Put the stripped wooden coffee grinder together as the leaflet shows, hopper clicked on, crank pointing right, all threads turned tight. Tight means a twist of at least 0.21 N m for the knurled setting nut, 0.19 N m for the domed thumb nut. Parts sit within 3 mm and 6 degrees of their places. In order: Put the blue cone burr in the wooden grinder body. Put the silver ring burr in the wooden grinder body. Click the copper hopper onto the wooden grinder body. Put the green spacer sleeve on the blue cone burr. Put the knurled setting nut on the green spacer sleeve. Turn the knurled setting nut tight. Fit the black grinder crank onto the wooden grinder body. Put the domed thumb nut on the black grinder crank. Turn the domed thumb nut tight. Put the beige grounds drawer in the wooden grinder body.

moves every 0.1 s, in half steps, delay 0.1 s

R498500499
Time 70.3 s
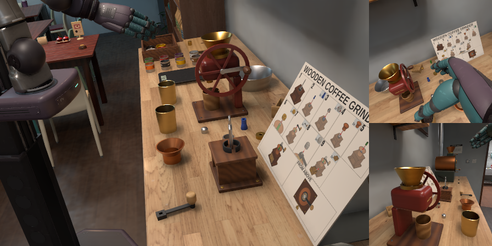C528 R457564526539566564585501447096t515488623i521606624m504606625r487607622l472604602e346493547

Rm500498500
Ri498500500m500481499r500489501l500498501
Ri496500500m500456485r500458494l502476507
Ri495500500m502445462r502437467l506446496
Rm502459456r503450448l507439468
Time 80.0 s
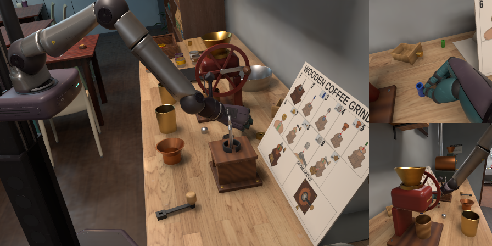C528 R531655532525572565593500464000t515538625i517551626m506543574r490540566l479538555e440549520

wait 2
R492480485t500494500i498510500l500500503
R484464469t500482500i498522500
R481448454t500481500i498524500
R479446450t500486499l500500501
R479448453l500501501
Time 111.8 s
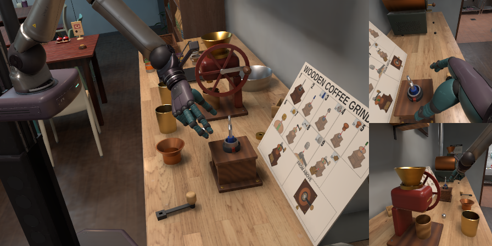C528 R500621473559580488483498401096t515488623i523606624m506607625r490540566l479539559e416514520

R443520540505466534500
R445520541502466535500
R444520543501466537500
R444520543499466536500
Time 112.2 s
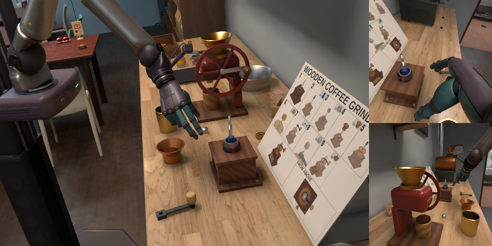C528 R490625480543590500503498400096t515488623i523606624m506607625r490540566l479539559e411510520

R445520546498466538500
R446520544497464537500
R445522546495464536500
R445522546491466534500
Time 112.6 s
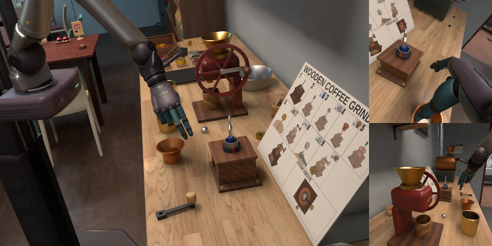C528 R481629488522597505523499403096t515488623i523606624m506607625r490540566l479539559e407508520

R446520544490468533500
R452520540489470530500
R465514529493478521500
R481508515496488512500
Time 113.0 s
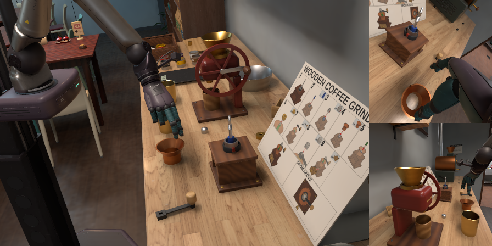C528 R471632494503600501541500409096t515488623i523606624m506607625r490540566l479539559e407507522

hold
R496500500
hold
hold
R498524499500488500500
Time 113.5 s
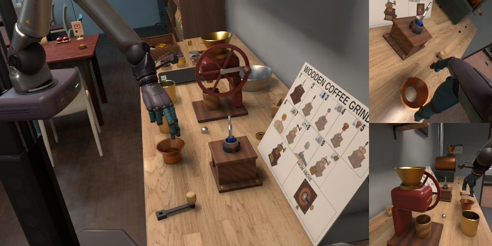C528 R470633496500600500544500410096t515488623i523606624m506607625r490540566l479539559e407507522

R496552500500476500500
R495572502500474500500
R495572502500480500500
R496566503
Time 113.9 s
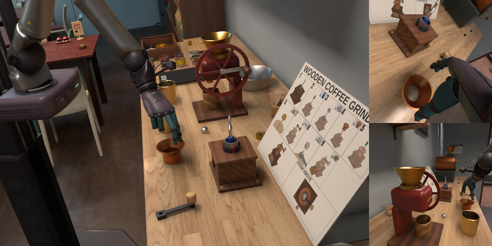C528 R470641496500600500554500416096t515488623i523606624m506607625r490540566l479539559e413512520

R497558501501494498500
R497538501
hold
hold
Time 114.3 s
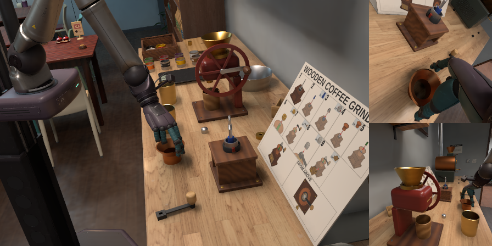C528 R469650496500600500557500418096t515488623i523606624m506607625r490540566l479539559e418517518

hold
hold
R498500499t500509501i500495501m500495500
hold
Rt500508501i500494501m500495500
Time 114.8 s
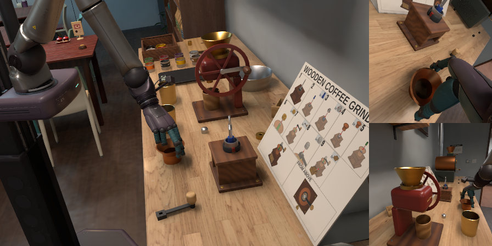C528 R469651496500600500557500418095t515493624i523602625m506604625r490540566l479539559e418517517

Ri500495500m500495500
Rt500500501i500497500m500495500
Ri500501500m500495500
Rm500495500
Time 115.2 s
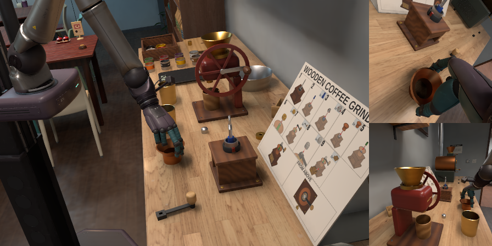C528 R469651496500600500557500418088t515495625i523598625m506598625r490540566l479539559e418517517

Rt500499500m500495500
Rm500499500
Rt500518502i500491502m500492500r500500499l500500499
Rt501539500i499481502m500483498r500500497l500500497
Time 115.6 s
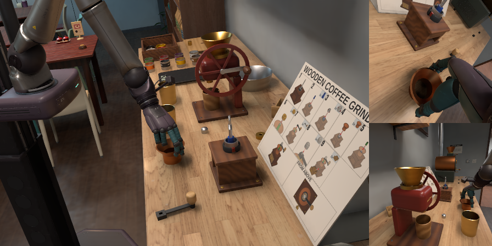C528 R469651496500600500557500418088t515494625i523600626m506594625r490540566l479539559e418517517

Rt503554494i499473501m500474496l501500497
Rt503551494r500500497
Rt503550493i498472501m500475496r500500497l501501498
Rl501500498
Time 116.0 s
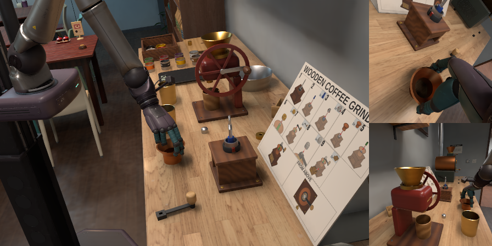C528 R469651496500600500557500418079t515500625i525597626m506591625r490540561l479540556e418517517

Rr500500497l500500498
Rr500501497l500500498
hold
Rt504550493r500500498l501498500
hold
Rr500500499
hold
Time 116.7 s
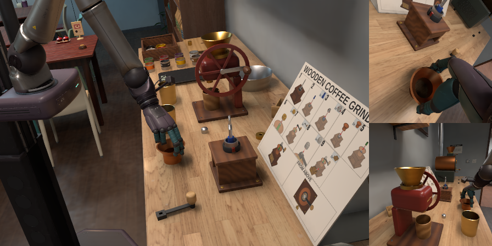C528 R469651496500600500557500418079t515500625i525597626m506591625r490540558l479538554e418517517

hold
Rt503550493
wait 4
R498464499
R504428497
R518396487
R537384477
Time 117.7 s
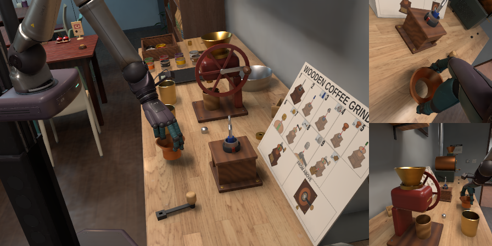C528 R470642495500600500557500418079t515500625i525597626m506591625r490540558l479538554e412511521

R558384463
R574388453
R581396448
R587400446
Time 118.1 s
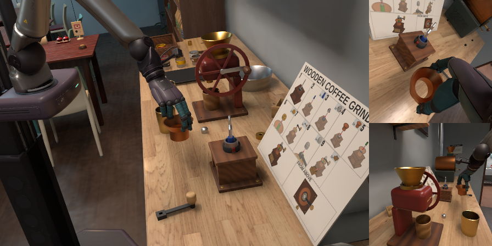C528 R482623488500600500557500418079t515500625i525597626m506591625r490540558l479538554e404506519

R588402444
R589402443
R589402443
R589404443
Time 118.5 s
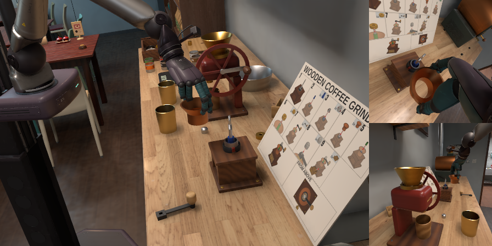C528 R497607479500600500557500418079t515500625i525597626m506591625r490540558l479538554e404509512

R591414442
R590434444
R565478457
R538520475
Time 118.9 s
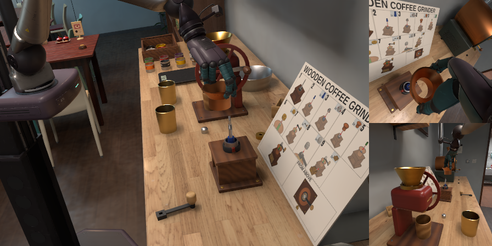C528 R512596470500600500557500418079t515500625i525597626m506591625r490540558l479538554e411516506

R512530490
R501520498
hold
hold
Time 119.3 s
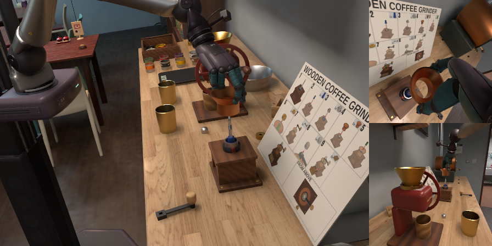C528 R514600468500600500557500418079t515500625i525597626m506591625r490540558l479538554e413519505

hold
hold
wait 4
R498518499503500499500
R497542496506500497500
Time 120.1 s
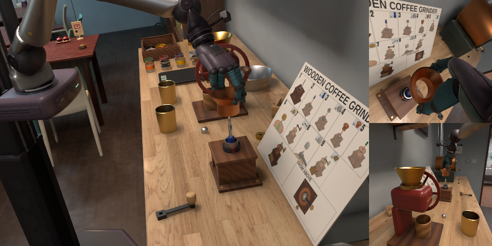C528 R514600469500600500557500418079t515500625i525597626m506591625r490540558l479538554e413519505

R497564496508500497500
R497574496506500497500
R496578498
R496578500e528528499
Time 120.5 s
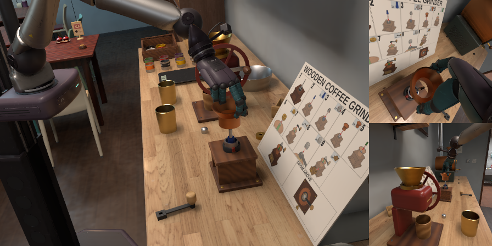C528 R514612468502600504557502418079t515500625i525597626m506591625r490540558l479538554e415523502

R497572501
R497560501
R497548501
R497538501
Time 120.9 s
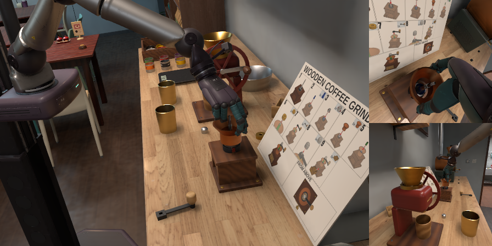C528 R514623468502600504557502418079t515500625i525597626m506591625r490540558l479538554e419527502

R497524501
hold
hold
hold
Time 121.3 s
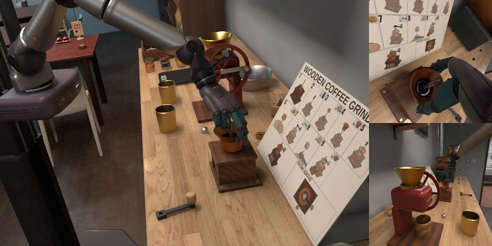C528 R514627468502600504557502418079t515500625i525597626m506591625r490540558l479538554e420528502

R497506501
R498512499
R497518501
R497520501
R497524501
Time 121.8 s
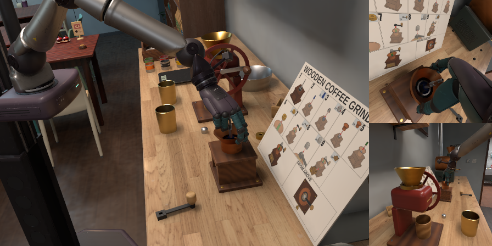C528 R514628468502600504557502418079t515500625i525597626m506590625r490540558l479538554e421529502

R497530501
hold
hold
hold
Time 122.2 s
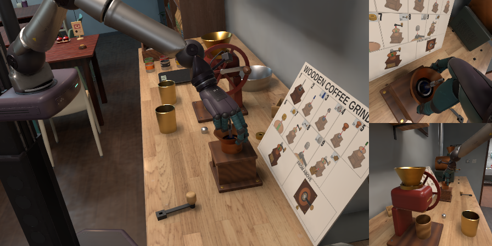C528 R514629468503600504557502418078t514500625i525596626m506589625r490540558l479538554e422530501

R497516501
R497506501
R497496501
R497488501
R497486501
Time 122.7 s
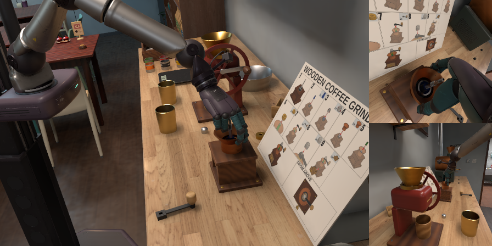C528 R514629468502600504557502418077t514500625i525596626m506589625r490540558l479538554e421529501

hold
hold
hold
R497494501t501526500i499486502m500488499
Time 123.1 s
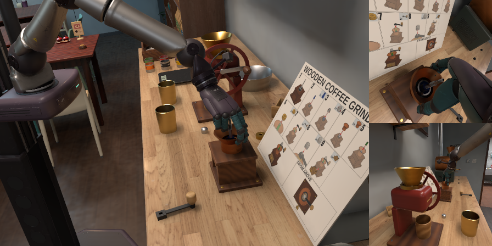C528 R514628468502600504557503418078t514500625i525596626m506590626r490540558l479538554e421529501

R497498501t499500500i500499500m500499500
Rt500498500i500502500m500502500
Rt500496500i500503500m500504499
Rt500493499i499506499m500516499r500500502l500500501
Rt501491498i499506499m501518499r500500504l500500502
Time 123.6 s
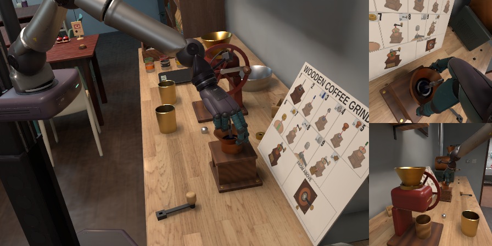C528 R514628468502600504557502418087t514495625i525601625m505594626r490540558l479538554e421529501

Rt501494498i499504499m501512499r500499504l500501504
Rm501502500r500501504
Rt500499500m500498500r500501503l500501503
Rr500501503
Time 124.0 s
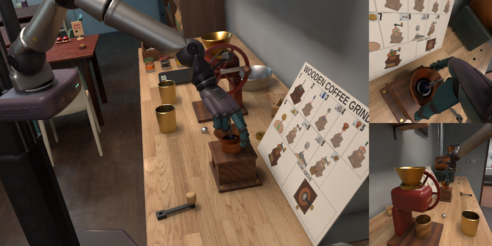C528 R514628468502600504557502418096t515488623i524606624m506608625r490540563l479539558e421529501

R497500501m500499500
R497492501l500500501
R497462501r500499501
R493426505501502498500e477466509
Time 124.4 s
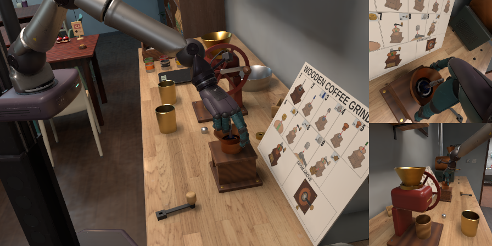C528 R514628468502600504557502418096t515488623i524606624m506607625r490541565l478539559e420528501

R480400521504506493500e458440521
R459394544506512488500
R436416570510518481500
R417444590513524475500
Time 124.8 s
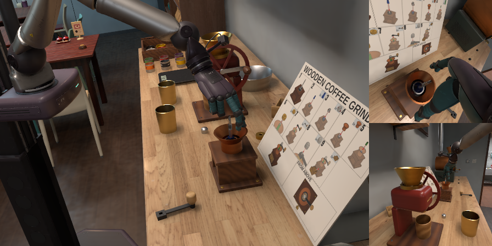C528 R511613472507600506553502415096t515488623i524606624m506607625r490540566l478539560e411516506

R406472602514528473500
R401486608513528471500
R400492610513528471500
R399494612511528470500
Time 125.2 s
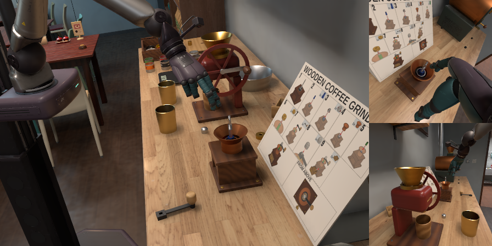C528 R496607489524596511540500408096t515488623i524606624m506607625r490540566l478539560e399503521

R397496611511530470500
R399496612510530467500
R400496610508530468500
R404496606507528470500
